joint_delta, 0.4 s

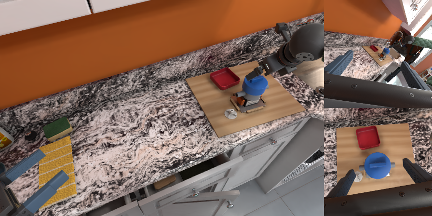R joints 28 147 -30 130 -72 47 39, 460 -631 1110, 42 -33 -85, -40 -90 15, 110. L joints 56 24 -15 123 -84 68 15, 625 40 1213, 10 -99 -7, -93 -12 34, 110. Torso joints 485. Camera 331 -14 1584, 46 -43 -77, -73 -68 -6

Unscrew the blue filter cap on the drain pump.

R491487520499487550538500 L500500500501500500500500
